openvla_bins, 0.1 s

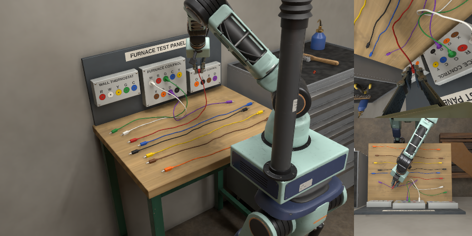R 98 -220 1580, 8 44 89, -100 3 8, 11. Base. Camera 785, -6 -87 -48

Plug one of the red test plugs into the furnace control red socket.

112 130 124 128 115 120 0 128 128 128
